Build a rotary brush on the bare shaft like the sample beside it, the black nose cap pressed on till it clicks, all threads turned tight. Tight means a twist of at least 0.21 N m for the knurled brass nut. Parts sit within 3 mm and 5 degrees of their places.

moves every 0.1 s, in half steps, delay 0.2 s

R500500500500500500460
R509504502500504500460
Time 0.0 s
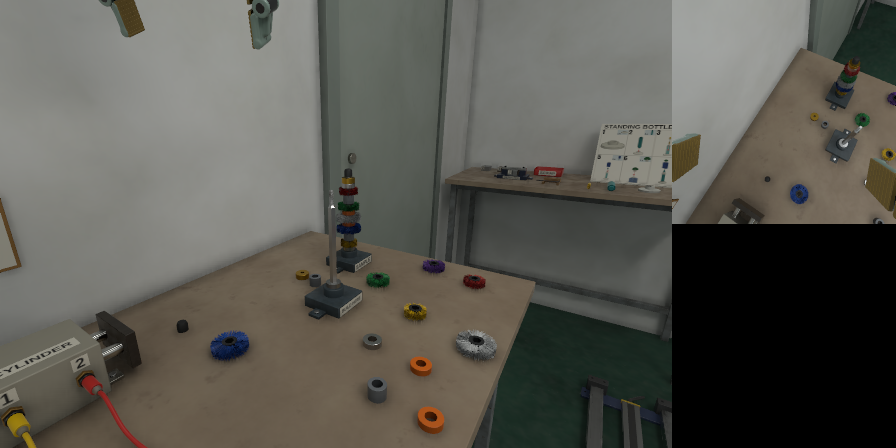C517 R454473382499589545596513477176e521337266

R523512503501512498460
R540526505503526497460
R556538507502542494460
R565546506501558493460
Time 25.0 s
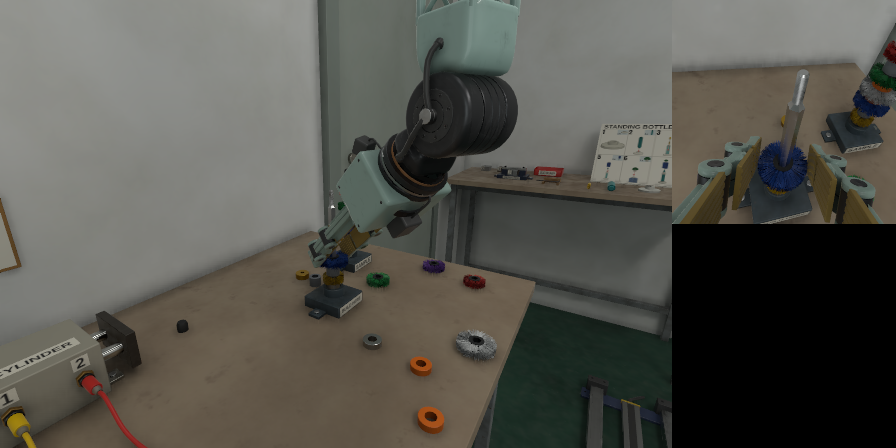C517 R498556401459568560582499557056e534381344

hold
hold
hold
hold
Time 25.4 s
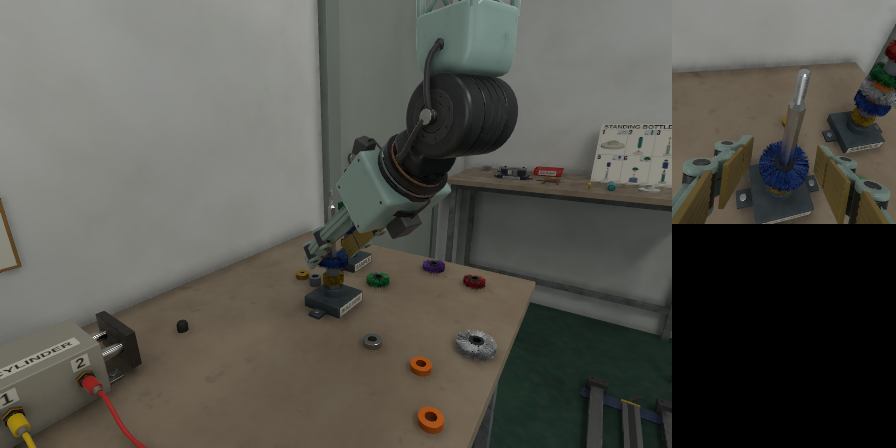C517 R498557401459568560582500557074e534381344

hold
R509496489500498500500
R522492477500492500500
R543490460500482500500
R557498449498474499472
R562506447497466500500
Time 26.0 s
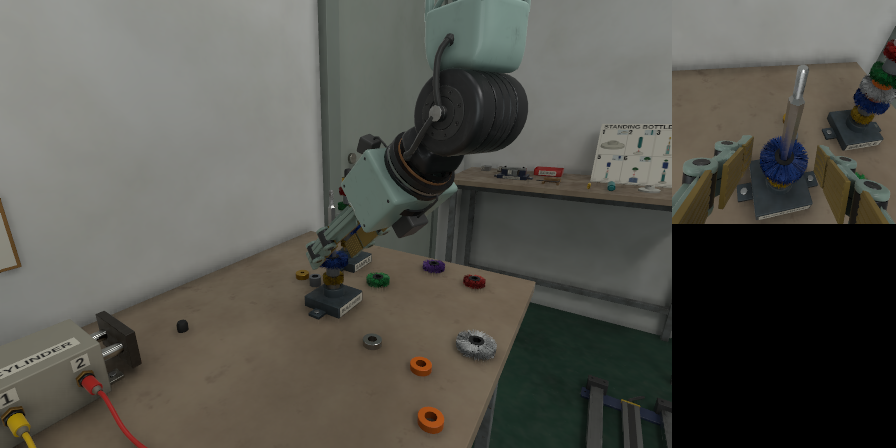C517 R500556398457568559581500559074e537380344

R555514449497462500500
R547520448497462500500
R540520445497462500500
R534520445497462500500
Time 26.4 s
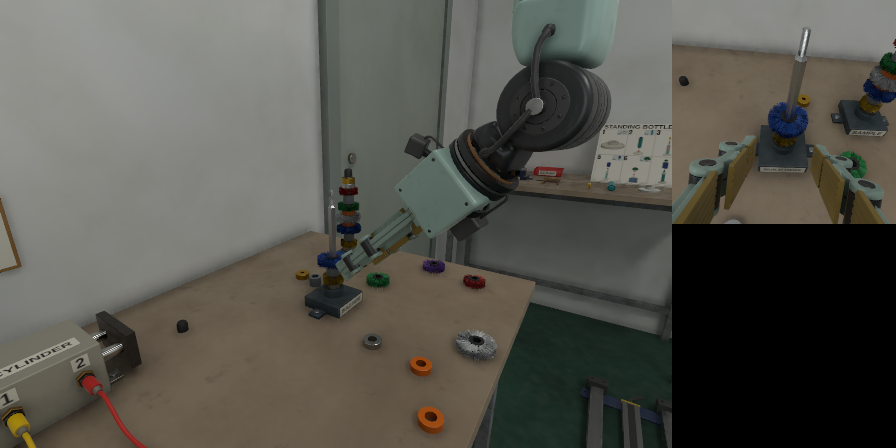C517 R512556387446569548566499575060e558380345

R533520444497462500500
R531522440496462499500
R532524436496462499500
R533524431497464497500
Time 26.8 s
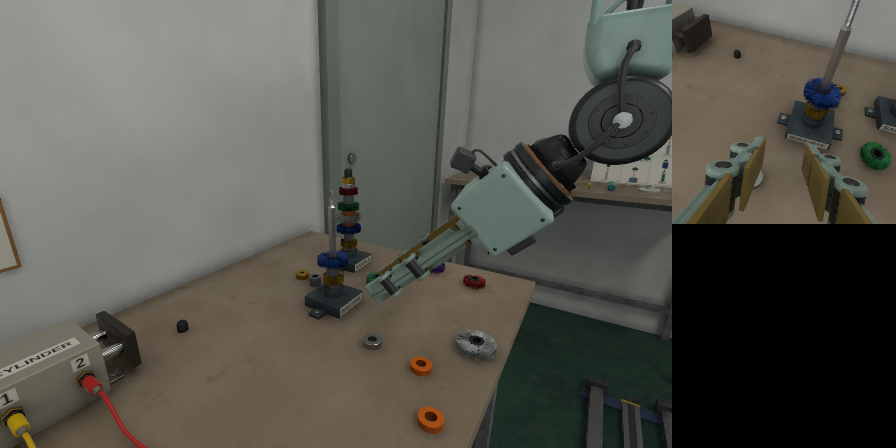C517 R520560375435569532543499590046e575383347

R533526429497468497500
R524522439496476499500
R515516460497486500500
R505508481
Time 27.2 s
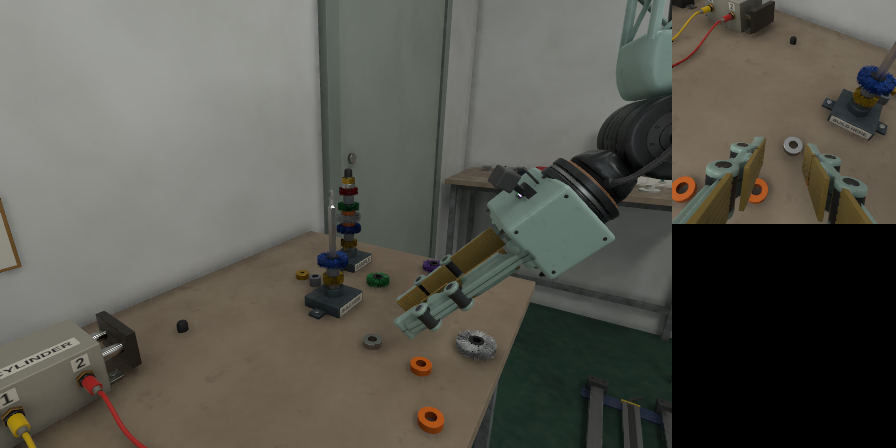C517 R527565363431570516521499598046e586388348

R501502493
R498500499497498497500
R498500499
hold
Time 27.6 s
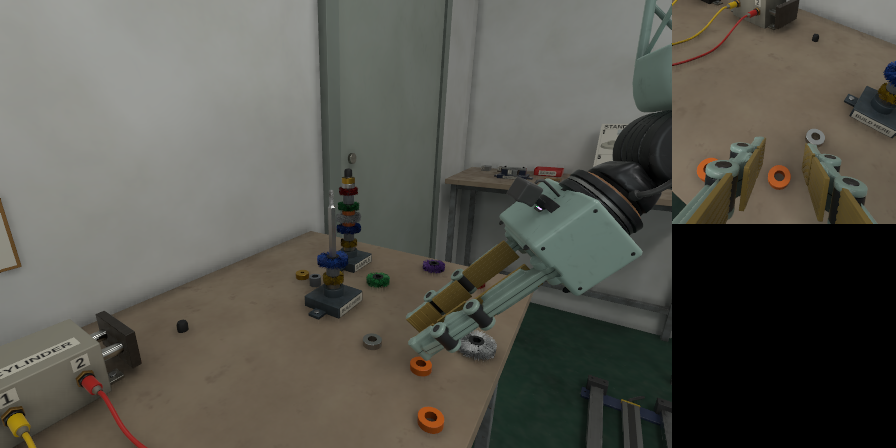C517 R530567355429570510513499599046e590390349

R500504500
R500518500
R500534500
R500540500
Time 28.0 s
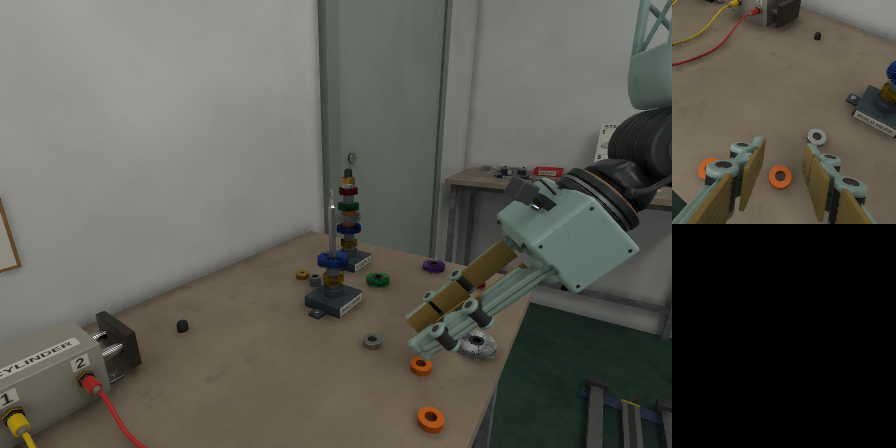C517 R529568355430571509513500599046e589390349

R500536500500500500460
R500524500500500500460
R502510501501502498460
R501502498501502498460
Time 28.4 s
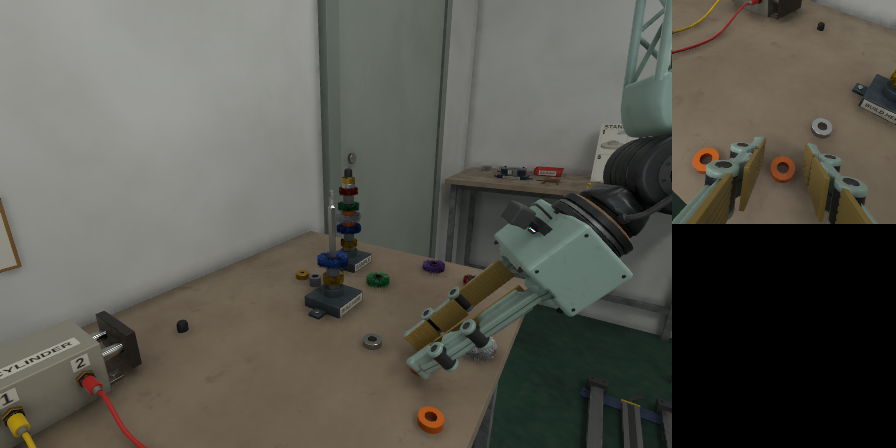C517 R529575355430570508512501599046e591398355

hold
hold
hold
hold
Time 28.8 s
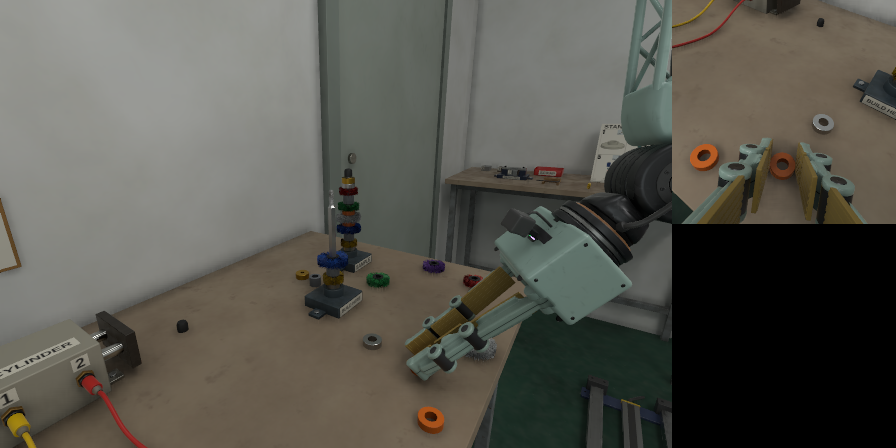C517 R529577355430571509513500599029e591399356

R499488504
R496470507
R489446517500504500500
R479428529500510500500
